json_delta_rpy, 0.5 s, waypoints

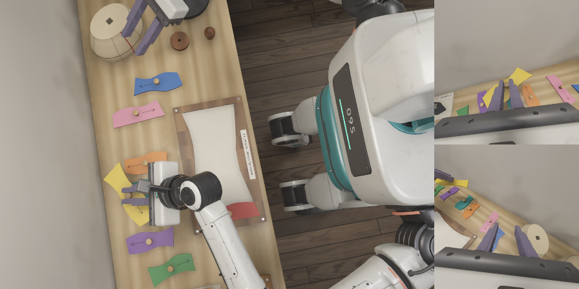R 553 -293 204, 60 31 -74, 46 -89 0, 46. L 618 63 162, 69 -8 -72, -11 -99 1, 14. Base. Camera 409 109 1039, -2 -15 -99, -99 15 -1

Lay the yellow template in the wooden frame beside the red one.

{"right": {"position": {"x": -0.8, "y": 0.0, "z": -0.5}}, "left": {"position": {"x": -6.1, "y": -13.2, "z": 12.0}, "rotation": {"roll": -0.4, "pitch": 0.1, "yaw": -22.6}, "grip": 0.00}, "base": {"forward": -0.5, "left": 0.0, "turn_left": 0.0}}
